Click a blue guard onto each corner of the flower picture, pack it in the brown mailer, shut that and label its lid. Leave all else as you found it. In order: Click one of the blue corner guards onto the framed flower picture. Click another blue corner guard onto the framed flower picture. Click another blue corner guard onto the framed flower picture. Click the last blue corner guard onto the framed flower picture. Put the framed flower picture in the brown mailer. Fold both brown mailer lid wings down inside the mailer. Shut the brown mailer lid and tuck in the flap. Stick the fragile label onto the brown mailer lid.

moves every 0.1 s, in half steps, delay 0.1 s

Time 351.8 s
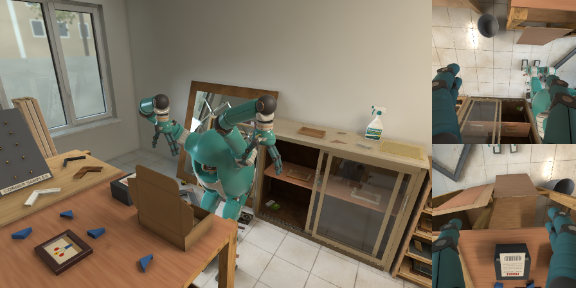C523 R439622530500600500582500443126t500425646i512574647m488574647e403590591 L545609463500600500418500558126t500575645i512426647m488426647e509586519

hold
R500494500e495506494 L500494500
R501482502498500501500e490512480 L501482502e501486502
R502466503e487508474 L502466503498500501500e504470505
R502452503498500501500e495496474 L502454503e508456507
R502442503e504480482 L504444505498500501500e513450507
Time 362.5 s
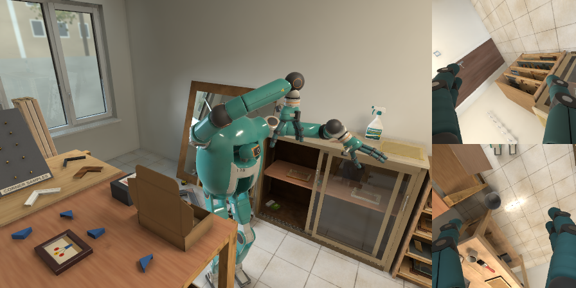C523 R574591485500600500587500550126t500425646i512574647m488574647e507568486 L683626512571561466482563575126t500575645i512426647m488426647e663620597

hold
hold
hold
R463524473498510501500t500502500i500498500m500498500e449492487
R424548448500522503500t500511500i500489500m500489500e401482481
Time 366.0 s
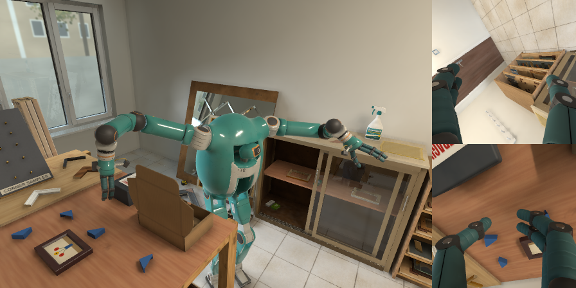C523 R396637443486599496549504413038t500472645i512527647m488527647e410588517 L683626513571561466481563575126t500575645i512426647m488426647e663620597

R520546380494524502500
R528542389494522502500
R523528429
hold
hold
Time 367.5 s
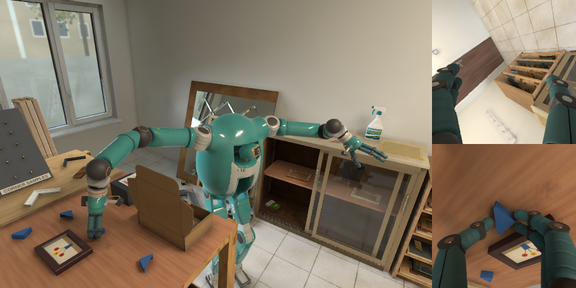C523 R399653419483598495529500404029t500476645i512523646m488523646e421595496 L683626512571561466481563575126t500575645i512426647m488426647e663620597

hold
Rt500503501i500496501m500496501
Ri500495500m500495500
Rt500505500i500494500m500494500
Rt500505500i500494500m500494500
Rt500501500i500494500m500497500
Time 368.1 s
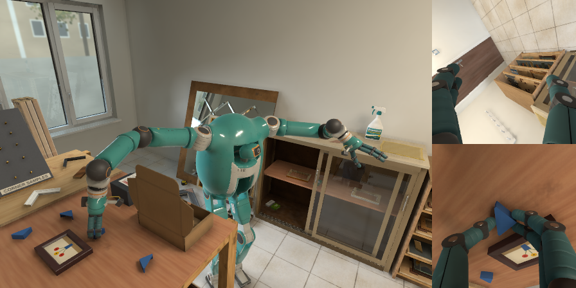C523 R399653419483599495529500404022t500480646i512519647m488519647e421595496 L683625512571561466481563575126t500575645i512426647m488426647e663620597

Ri500497500m500499500
Rt500505498i500497498m500496498
Rt500510496i500495497m500493497
hold
Rt500509497
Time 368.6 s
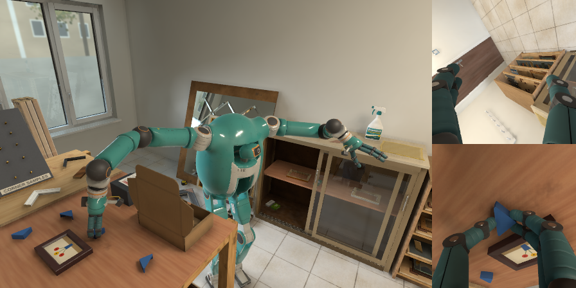C523 R399653419484599495529500404018t500481645i512516646m488517647e421595496 L683626512571561466481563575126t500575645i512426647m488426647e663620597

Ri500494498
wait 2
R493474508
R483452521
R460462549
R438486577
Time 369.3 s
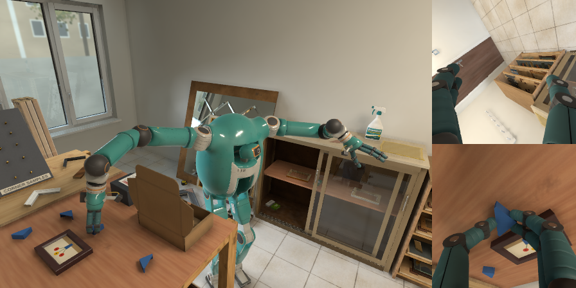C523 R397648420484599495530500404018t500481645i512517646m488517647e420594498 L683626512571561466481563575126t500575645i512426647m488426647e663620597

R424498591
R425500592e460482582
R426500591
R428500590
R424500591
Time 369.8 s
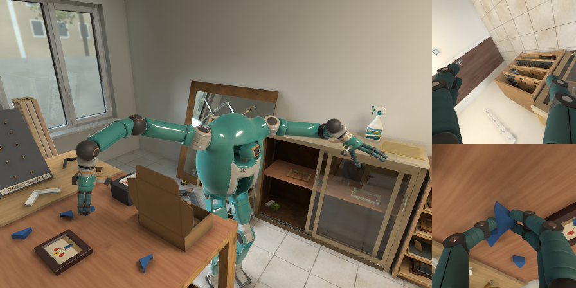C523 R379646443483598495530500404018t500481645i512517646m488517647e409588519 L683625513571561466482564575126t500575645i512426647m488426647e663619597

R430502586
R458518553
R486532518
R499530498
R500522497t500506498i500496499m500495499
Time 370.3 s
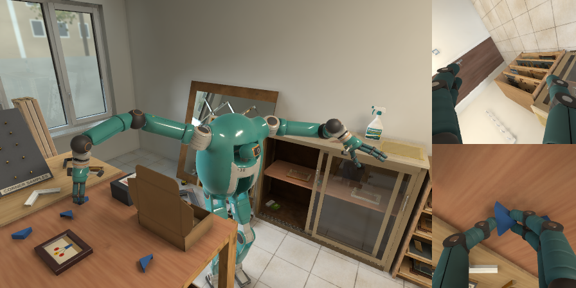C523 R365649460483598495530500404018t500481645i512517646m488517647e406587531 L683625513571561466481563575126t500575645i512426647m488426647e663620597

R500512500t500502500i500499500m500498500
Rt500499500i500501500m500501500
Rt500498500i500502500m500502500
R502500499t500497500i500503500m500503500
Rt500496500i500505500m500504500
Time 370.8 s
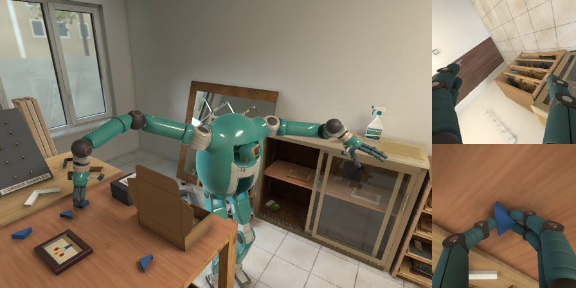C523 R365652459483598495530500404021t500480646i512518647m488519647e406587531 L683625513571561466481563575126t500575645i512426647m488426647e663619597

Rt500492500i500509500m500508500
Rt500494500i500507500
hold
hold
hold
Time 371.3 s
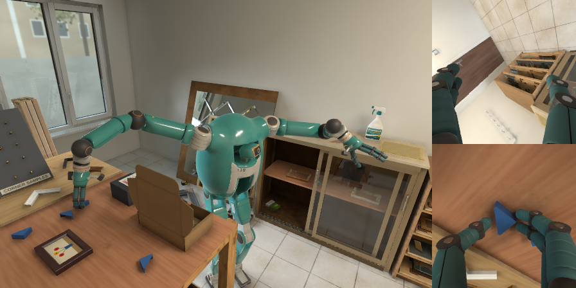C523 R365652459483598495530500404037t500472646i512527647m488527647e406587531 L683625512571561466481563575126t500575645i512426647m488426647e663619597

hold
R503474485496508501500t500499500i500501500
R510452464488516501500
R521462430477532503500
R529484398468546505500i500501500
R536494380461552502500
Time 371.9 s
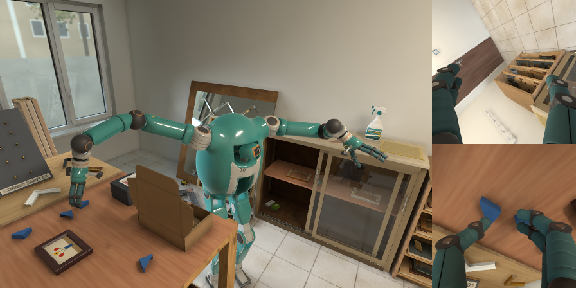C523 R367646451481598488517492402039t500471646i512527647m488527647e407587528 L683625513571561466481563575126t500575645i512426647m488426647e663619597

R536494378457554501500
R533492380458554498500
R535492379455552495500
R536494380454550493500
R532496388455544492500
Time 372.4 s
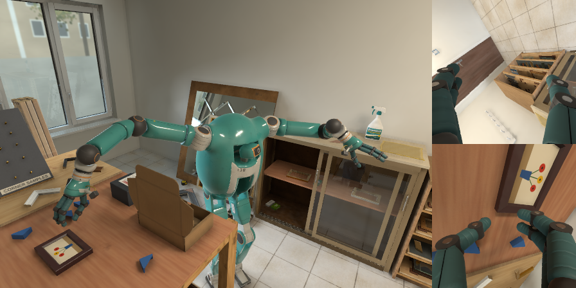C523 R376644419471589465470457415039t500471646i512528647m488527647e412589512 L683625513571561466481563575126t500575645i512426647m488426647e663619597

R521498430472528494500
R507498477488510497500
hold
hold
hold
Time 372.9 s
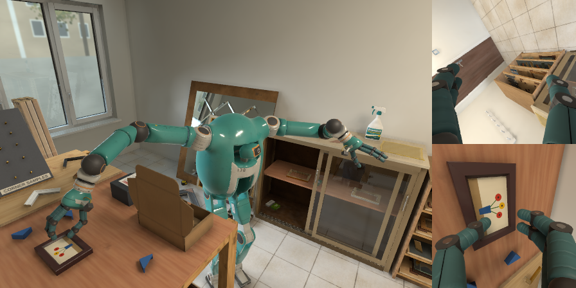C523 R381643403466582454451443435039t500471646i512528647m488527647e415592504 L683625512571561466482563575126t500575645i512426647m488426647e663619597

hold
R494510492
R489518489
R491522492
R495520497
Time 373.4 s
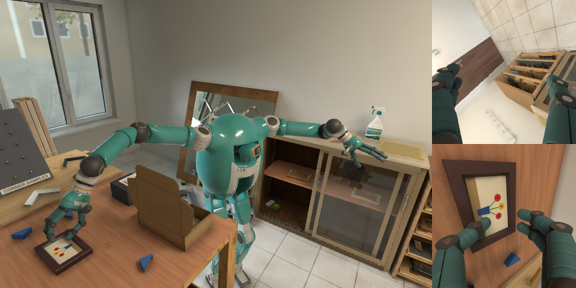C523 R380645402466582454451443434039t500471646i512528647m488527647e416593502 L683626513571561466481563575126t500575645i512426647m488426647e663619597

hold
R500504500
hold
hold
R500502500
R501504502
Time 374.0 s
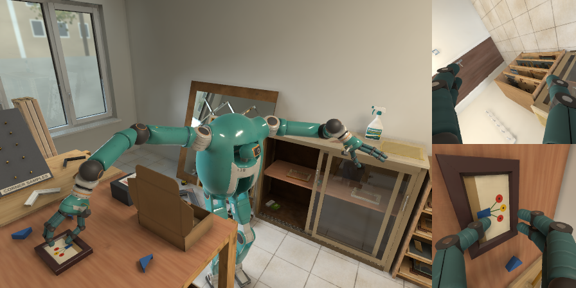C523 R379648401466582454451443434039t500471646i512528647m488527647e417594501 L683625512571561466481563575126t500575645i512426647m488426647e663619597

R501508502
R498510501t500499500
R500500500
R499498498
Rt500497501
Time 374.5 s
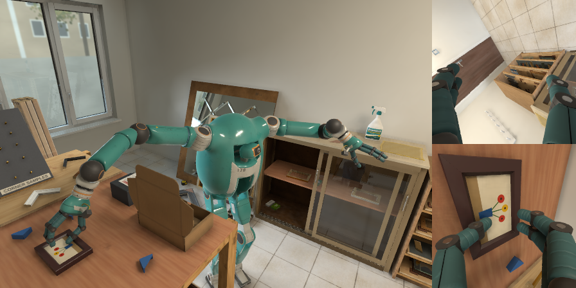C523 R379648402466582454451443434038t500472645i512528647m488527647e416594502 L683626513571561466481563575126t500575645i512426647m488426647e663619597

hold
hold
hold
R500502503t500498500
R501506512
R504508525501500502500t500497500
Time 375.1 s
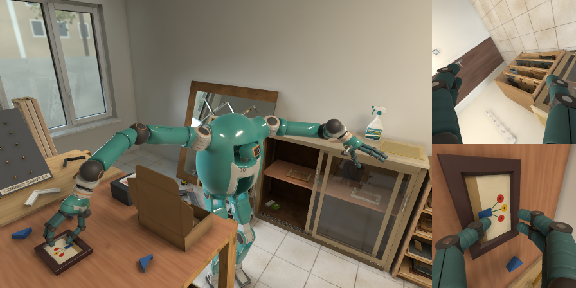C523 R379648402466582454451442434038t500472645i512528647m488527647e416594502 L683626512571561466481563575126t500575645i512426647m488426647e663619597

R507506535503500500500
R509506541t500495501
R511506547t500494502
R514506550t500493502
R514506553t500492502
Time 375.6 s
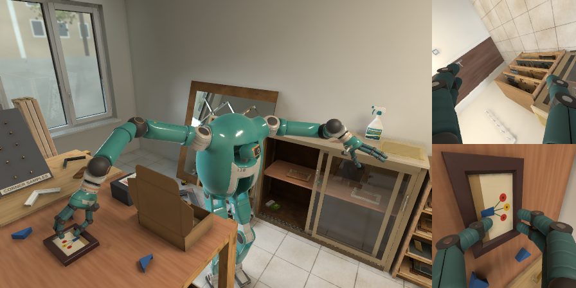C523 R382649412466582454451443434036t500474645i512528647m488527647e412590511 L683626513571561466481563575126t500575645i512426647m488426647e663619597

R513508556
R514508557t500491502
R516508559t500490502
R513508556t500489502
R514508553
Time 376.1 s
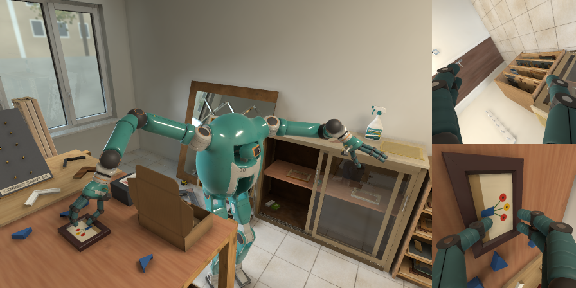C523 R385648426465582454451443434036t500474645i512528647m488527647e409584525 L683626513571561466481563575126t500575645i512426647m488426647e663620597

R513508549t500488502
R510508545
R508508539
R508508532t500487501
R505508519
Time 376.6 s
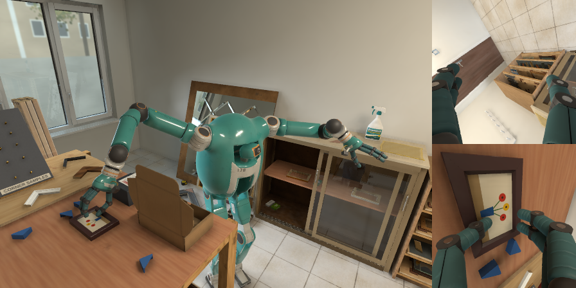C523 R388648437466582454451443434037t500473645i512528647m488527647e408579536 L683626513571561466481563575126t500575645i512426647m488426647e663620597

Rt500487501
hold
Rt500487502
R500504503t500493501i500499499m500499499
R497484505503498500500t500495502i500499500
R489462509507494502500
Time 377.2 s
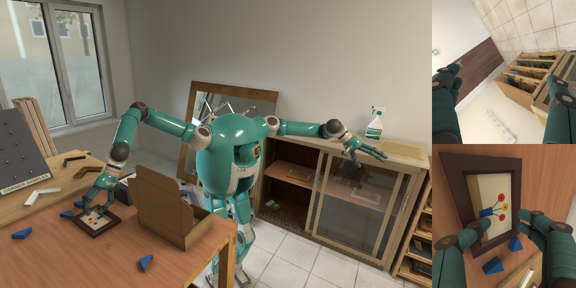C523 R388647439466583455452444433041t500468646i512527646m488526646e408579538 L683626512571561466481563575126t500575645i512426647m488426647e663620597

R473466521521478504500t500501500
R457486536537460509500t500504499m500501500
R445500543545448508500t500505499
R443504544546446507500
R443504544547444504500
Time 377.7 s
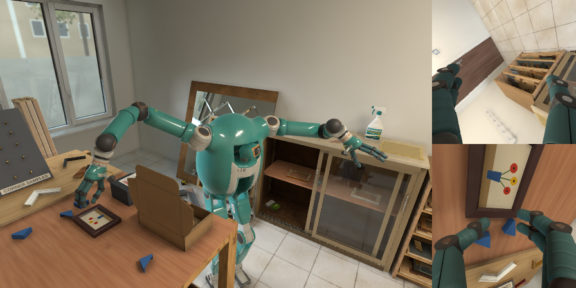C523 R377643449474592472483467407039t500471646i512527647m488527646e407580539 L683625513571561466482563575126t500575645i512426647m488426647e663619597

R446504545544444501500
R445504546542442498500
R447504542539444495500
R467504526525466496500
R489502509510488500500
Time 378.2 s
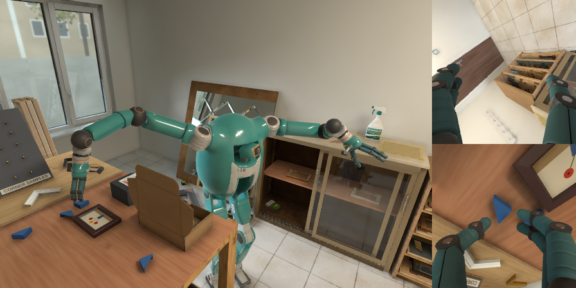C523 R365644460484599494527498404038t500472646i512527647m488527646e407583532 L683625513571561466482563575126t500575645i512426647m488426647e663619597

hold
hold
R502520499498498501500t500503500i500497500m500497500
R502540496500494500500t500503499i500497499m500498500
R500544497t500503500i500497500m500498500
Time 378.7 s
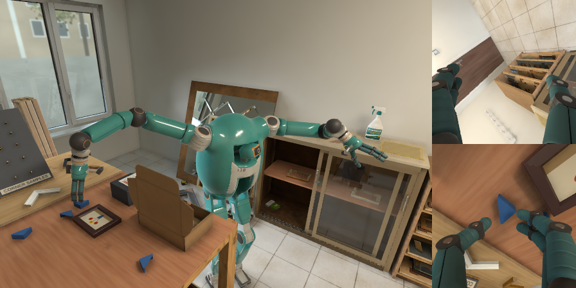C523 R364647460484599495530500405036t500473646i512526647m488526646e407584530 L683625513571561466481563575126t500575645i512426647m488426647e663619597

R502534499t500503499i500497499m500498500
R503518500t500507498i500495499m500496499
Rt500501500i500499500m500499500
R500500500t500498501i500501501
Rt500501502i500498501m500498501
Rt500503501i500496501m500496501
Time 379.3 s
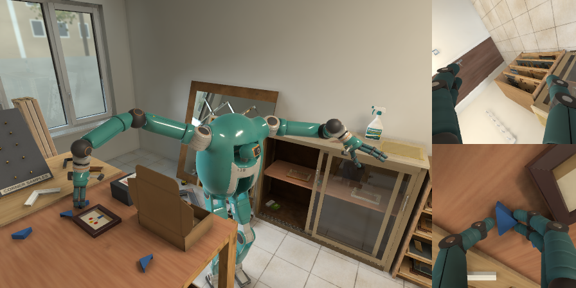C523 R365653460484599495531500405029t500476645i512523646m488523646e407585530 L683625513571561466481563575126t500575645i512426647m488426647e663619597

Rt500505500i500495500
Rt500506500i500494500m500495500
Rt500506500i500494500m500494500
Rt500501500i500499500m500494500
Rt500503499i500497499m500498499
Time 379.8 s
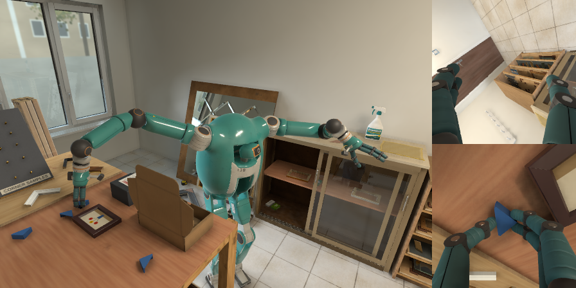C523 R365653460484599495531500405020t500481647i512518648m488518647e407585530 L683625513571561466481563575126t500575645i512426647m488426647e663619597

Rt500508497i500494498m500495498
Rt500512495i500492497m500494497
Rt500509497i500494498m500495498
Rt500509497i500492498m500494498
Ri500492497m500493498
